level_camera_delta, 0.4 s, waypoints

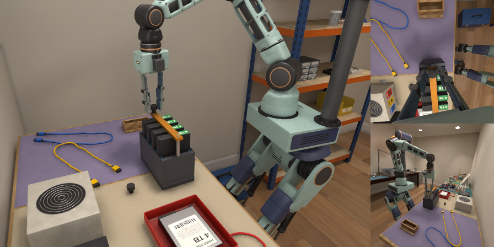R -102 363 872, 1 100 1, 78 -1 62, 34. Base. Camera 569, 1 44 90, 100 -1 0

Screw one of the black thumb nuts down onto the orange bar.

R500500500499429499500 B500500500
